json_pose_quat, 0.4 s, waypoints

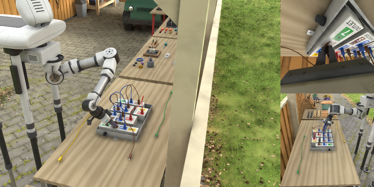R 648 -70 73, 46 45 -77, -70 71 0, 12. Base. Camera 1152 -1315 1026, -24 84 -48, 96 28 2
{"arm": {"position": [0.648, -0.070, 0.073], "rotation": [0.316, -0.358, 0.869, 0.128], "gripper": 0.012}, "base": [0.000, 0.000, 0.000]}

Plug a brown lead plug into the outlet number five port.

{"arm": {"position": [0.649, -0.069, 0.073], "rotation": [0.308, -0.360, 0.872, 0.124], "gripper": 0.026}}
